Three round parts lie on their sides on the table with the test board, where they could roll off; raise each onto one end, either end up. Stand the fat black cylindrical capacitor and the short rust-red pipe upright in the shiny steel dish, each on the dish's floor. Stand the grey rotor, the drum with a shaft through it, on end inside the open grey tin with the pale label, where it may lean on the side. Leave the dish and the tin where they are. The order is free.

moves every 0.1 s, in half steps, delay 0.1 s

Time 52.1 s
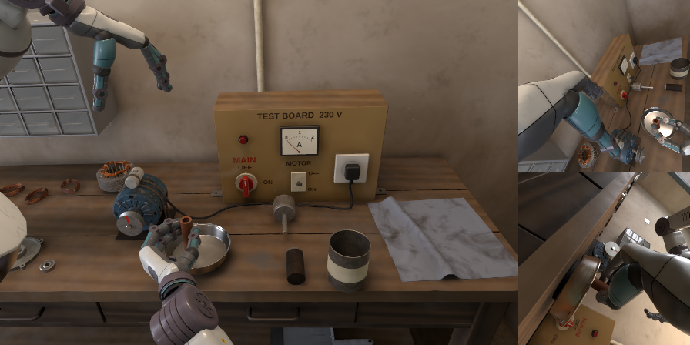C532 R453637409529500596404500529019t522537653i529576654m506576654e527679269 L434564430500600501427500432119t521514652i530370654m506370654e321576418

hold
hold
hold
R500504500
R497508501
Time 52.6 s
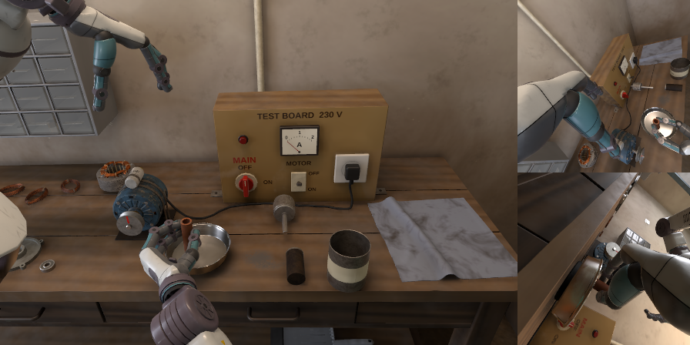C532 R453637409529500596404500529019t522537653i529576654m506576654e527679269 L434564430500600501427500432119t522514652i530370654m506370654e321576418

R496508500
R496508499
R498508499
R500506500
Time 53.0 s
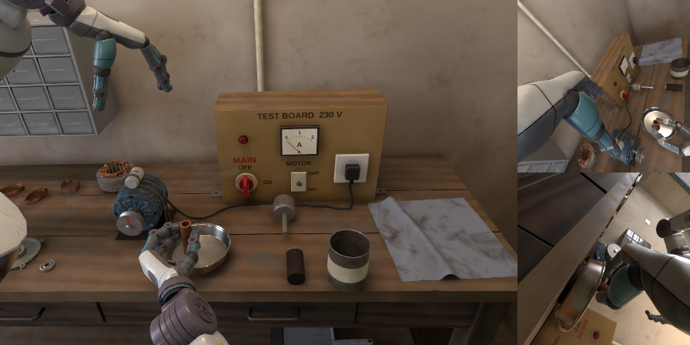C532 R453639409529500596404500529019t522537653i529576654m506576654e526680268 L434564430500600501427500432119t521514652i530370654m506370654e321576418

R500506500
R500508500
R500498500
hold
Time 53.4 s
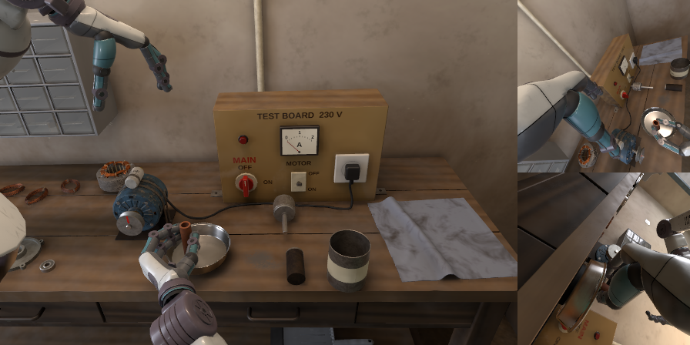C532 R452640409529500596404500529019t520537653i529576654m506576654e526681267 L434564430500600501427500432119t521514652i530370654m506370654e321576418

hold
R500500500
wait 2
Rt503522493i500487496m500493497
Rt501508498i500496499m500498499
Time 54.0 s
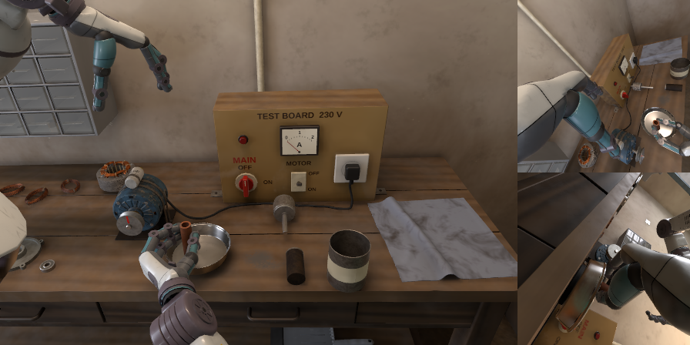C532 R452640409529500596404500529019t521537653i529576654m506576654e526681268 L434564430500600501427500432119t521514652i530370654m506370654e321576418

Rt500499500i500501500m500501500
hold
Rm500501500
Rt500500499i500501500m500501500
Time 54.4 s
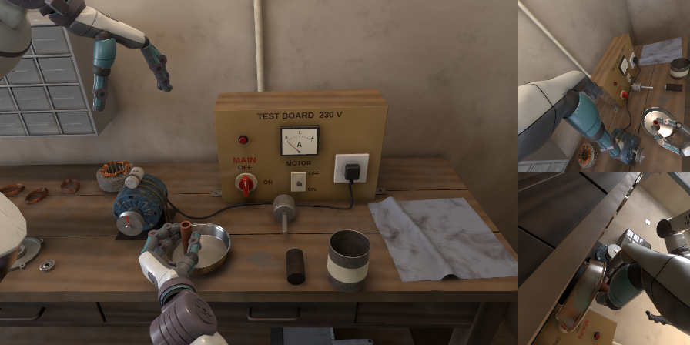C532 R452640409529500596404500529023t521534653i529578655m506577654e526681268 L434564430500600501427500432119t521514652i530370654m506370654e321576418

Rt500498500i500503500m500503500
Rt500494500i500507500m500507500
Rt500493500i500508500m500508500
Rt500496500
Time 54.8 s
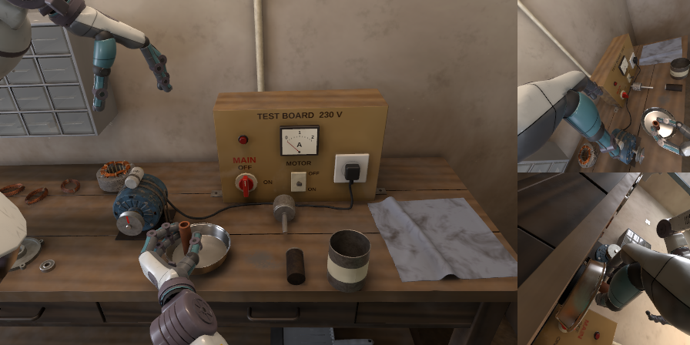C532 R452640409529500596404500529032t521530653i529583655m506583654e526681268 L434564430500600501427500432119t521514652i530370654m506370654e321576418

Ri500502500
Rt500501500
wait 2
R494492476t500497500i500504500m500504500
R486478452498500499500t500493500i500507500m500507500
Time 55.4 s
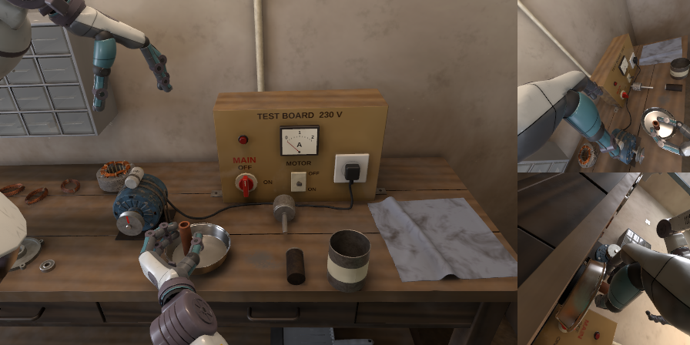C532 R452640409529500596404500529038t521529653i530587655m506587654e526681268 L434564430500600501427500432119t521514652i530370654m506370654e321576418

R484448445493498502500t500491500i500508500m500509500
R488420453488498504500t500494500m500506500
R507408471478496507500
R525412484471494508500
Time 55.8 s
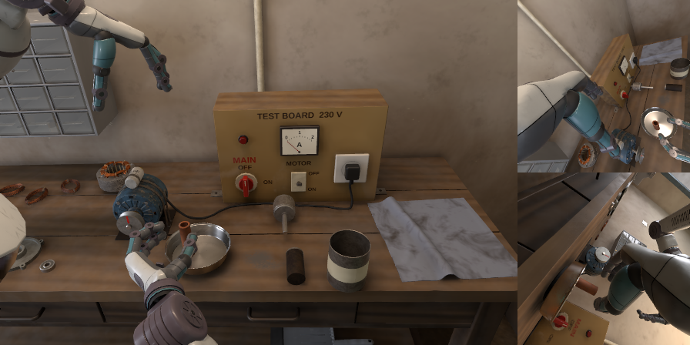C532 R450630398528505596404500528054t521521653i530595655m506596655e529678269 L434564430500600501427500432119t521514652i530370654m506370654e321576418

R550434491467492507500
R569458492467492509500
R581476494464492510500
R584488498463492507500
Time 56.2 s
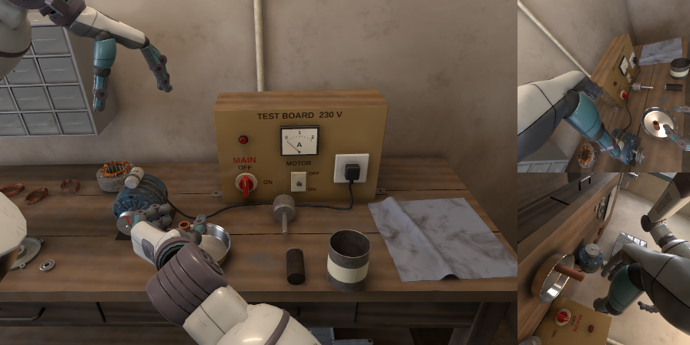C532 R458617395522527594403500522056t521520653i530596655m506596655e547656279 L434564430500600501427500432119t521514652i530370654m506370654e321576418

R587494501463492507500
R590500500465492508500e552424468
R592506500465492508500e539440470
R592512499464492506500
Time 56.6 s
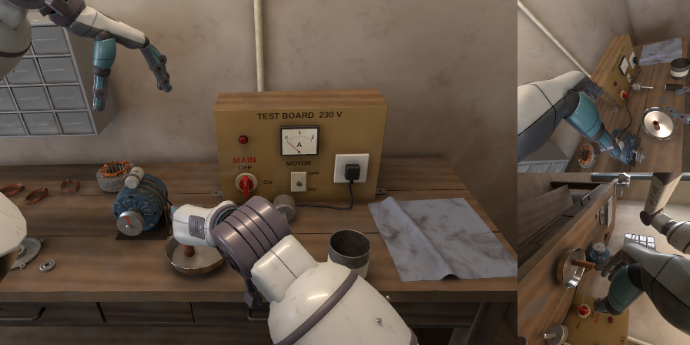C532 R476617394514552584401500516056t521520653i530596655m506597655e562637273 L434564430500600501427500432119t521514652i530370654m506370654e321576418

R592518500464492506500
R590526500462492505500
R592532500463492503500
R590536500463492501500
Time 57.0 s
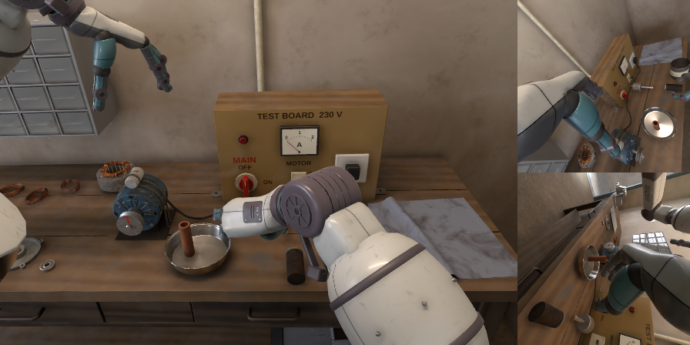C532 R495622393506573568400500509056t521520653i530596655m506597655e567627268 L434564430500600501427500432119t521514652i530370654m506370654e321576418

R577550501465494502500
R559562503468494501500
R533562504477496500500
R512550502485498499500
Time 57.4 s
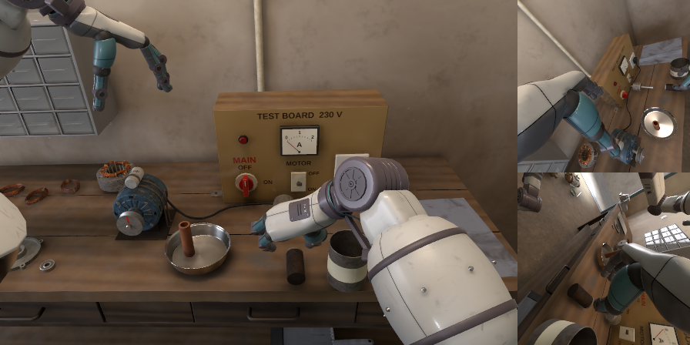C532 R511633392501587549400499503056t521520653i530596655m506596655e568625270 L434564430500600501427500432119t521514652i530370654m506370654e321576418

R502532501492500499500
R500514500
hold
hold
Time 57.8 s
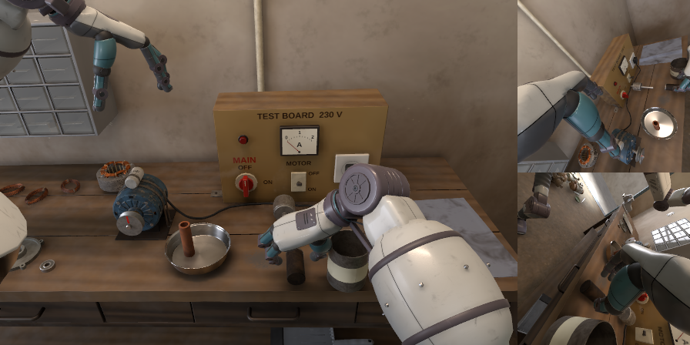C532 R513640392501591542400500502056t521520653i530596655m506596655e567626272 L434564430500600501427500432119t521514652i530370654m506370654e321576418

hold
R500518500e501500496
R500534500500498500500
R500540500
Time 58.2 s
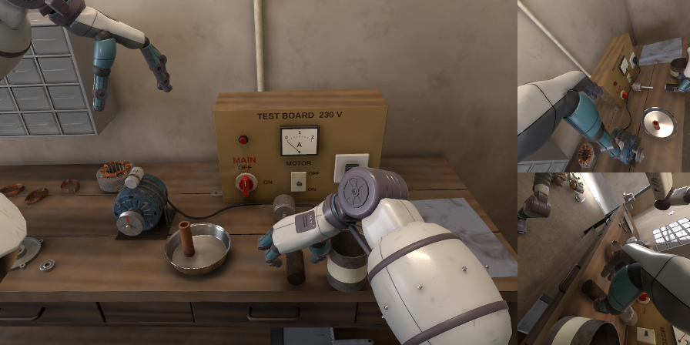C532 R513643392501591542400500502056t521520653i530596655m506596655e567626271 L434564430500600501427500432119t521514652i530370654m506370654e321576418

R500538500
R500536500
R501530498
R500518500
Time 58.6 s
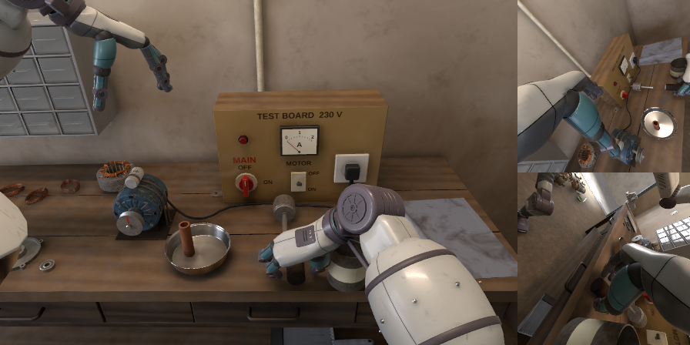C532 R513651392500591542400500501056t521520653i530596655m506596655e566630270 L434564430500600501427500432119t521514652i530370654m506370654e321576418

R500506500
hold
hold
Rt500505500i500496500m500496500
Rt500507500i500495500m500495500
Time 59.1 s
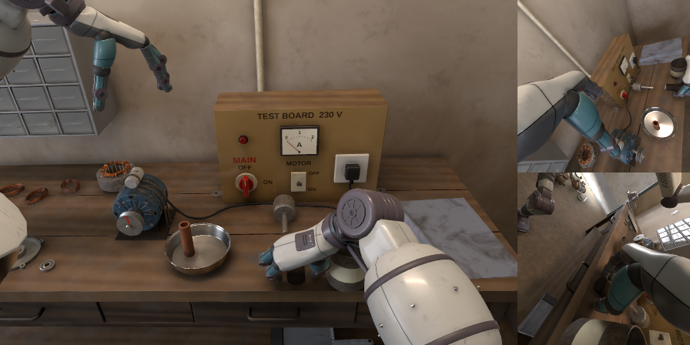C532 R513652392500591542400500501056t521520653i530596655m506596655e565632269 L434564430500600501427500432119t521514652i530370654m506370654e321576418

Ri500495500m500495500
Rt500504500i500495500m500495500
Rt500503500i500495500m500495500
Rt500503500i500495500m500495500
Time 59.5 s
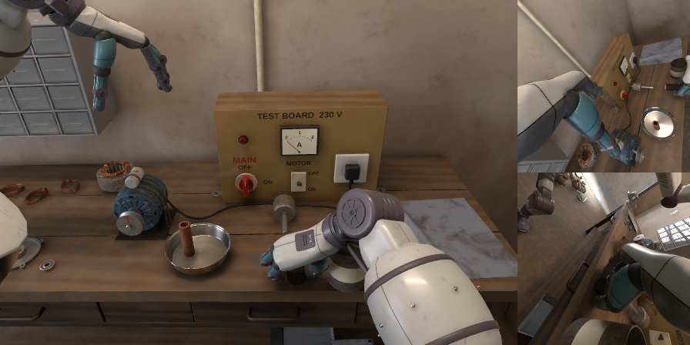C532 R513652392500591542400500501042t521527653i529589655m506589655e565632269 L434564430500600501427500432119t521514652i530370654m506370654e321576418

Rt500503500i500495500m500495500
Rt500504500i500495500m500495500
Rt500499500i500499500m500499500
Rt501512498i500493498m500497499
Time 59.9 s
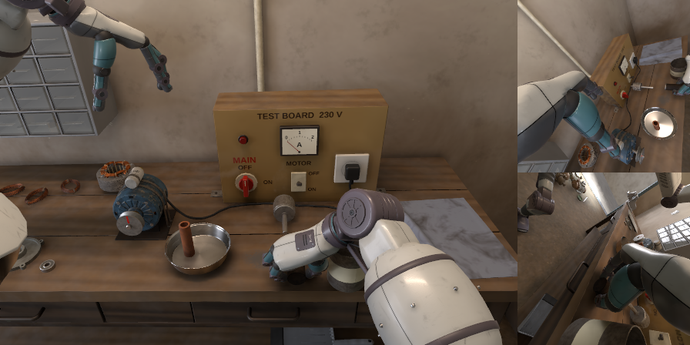C532 R513652392500591542400500501035t521528653i529584655m506584655e565632269 L434564430500600501427500432119t521514652i530370654m506370654e321576418

Rt502525493i500486495m500493497
Rt503533490i500480494m500490496
hold
Rt503532490i500479494m500489497
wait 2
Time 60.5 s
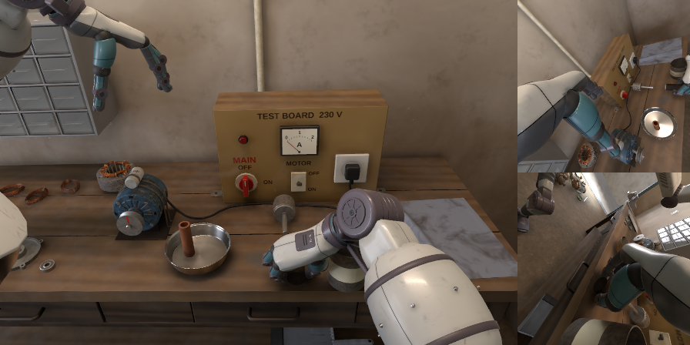C532 R513652392500591542400500501032t522531653i530583654m505584654e565632269 L434564430500600501427500432119t521514652i530370654m506370654e321576418

hold
R499472502496504500500
R499442504489510500500
R493422506483518500500e511444534
R484424509478524500500e508440541
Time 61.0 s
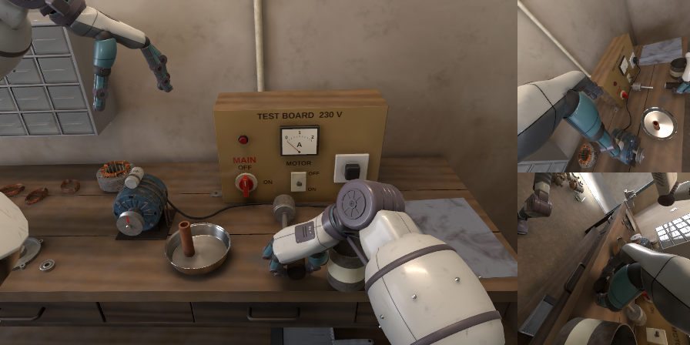C532 R513646392502592539400500505032t522531653i530583654m505583655e566628272 L434564430500600501427500432119t521514652i530370654m506370654e321576418

R476442512475526503500e502450546
R473466515474528505500
R472480517476528506500
R472484517478528509500
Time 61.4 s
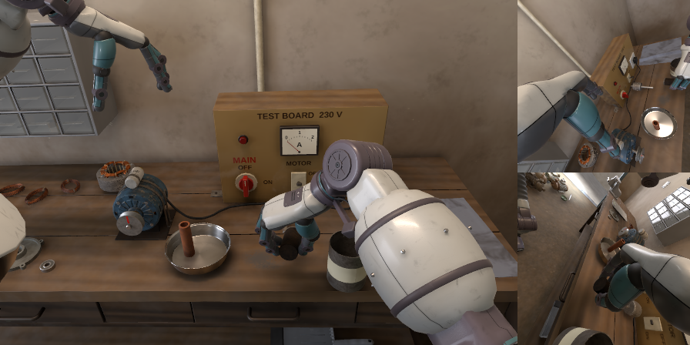C532 R508634394505598521403500524032t522531653i530583654m505583655e567618281 L434564430500600501427500432119t521514652i530370654m506370654e322576418

R471486515478528509500
R473486515478528509500
R472486517479526511500
R473486515480528514500
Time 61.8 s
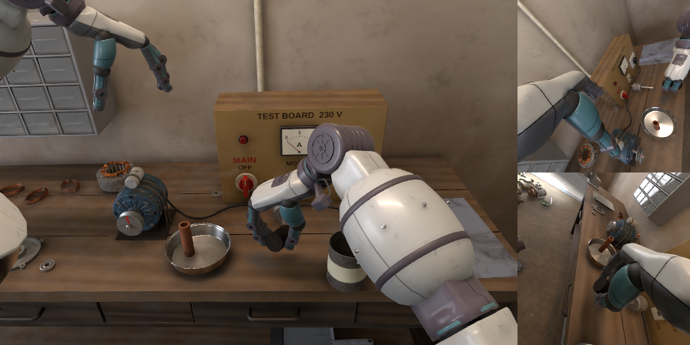C532 R502631396502600503410501544032t522531653i530583654m505583655e565614289 L434564430500600501427500432119t521514652i530370654m506370654e321576418

R473488515480528514500e492488522
R473488515480528514500
R473490515481528516500
R472492513483528517500
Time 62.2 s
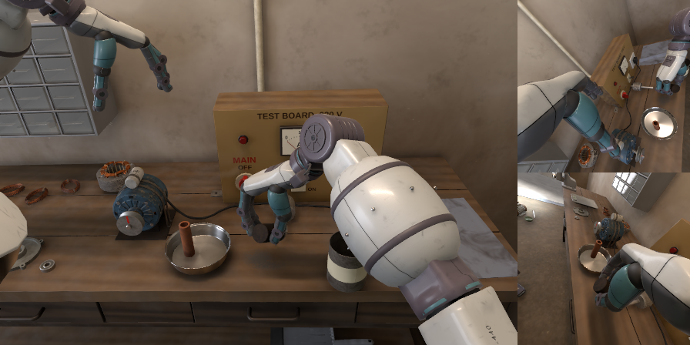C532 R496628399490599487421500561032t522531653i530582654m505583655e563611294 L434564430500600501427500432119t521514652i530370654m506370654e321576418

R474492514483528517500
R474492514484528520500
R474494514484526520500
R472496513486526520500
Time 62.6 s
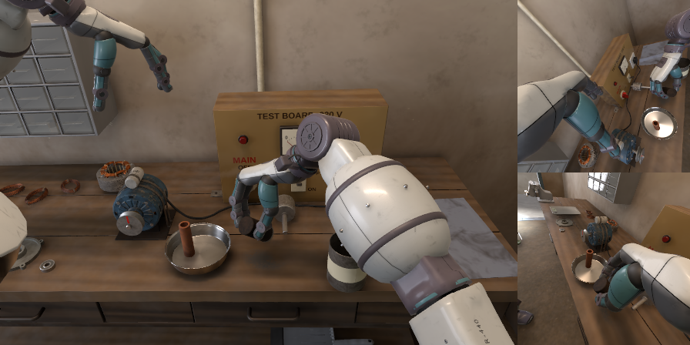C532 R489626402473594478436500576032t522531653i530582654m505583655e561613296 L434564430500600501427500432119t521514652i530370654m506370654e321576418

R471496515488528521500e497516497
R472498513487528523500e498518493
R472498511489528524500e500522489
R470500510491528524500
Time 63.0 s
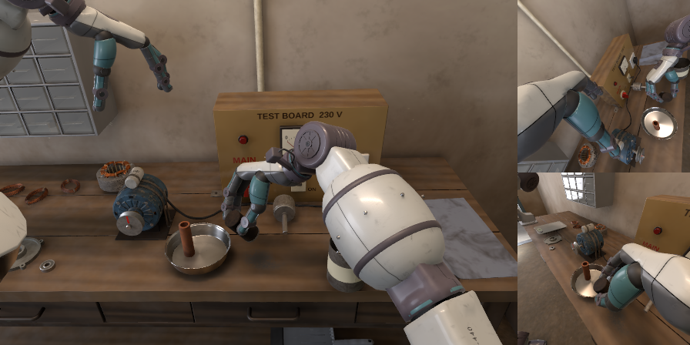C532 R482625405454585475452500588032t522531653i530582654m505583655e560617296 L434564430500600501427500432119t521514652i530370654m506370654e321576418

R468500511491528524500
R468502511491528524500
R469502510493528523500
R470502510497528525500
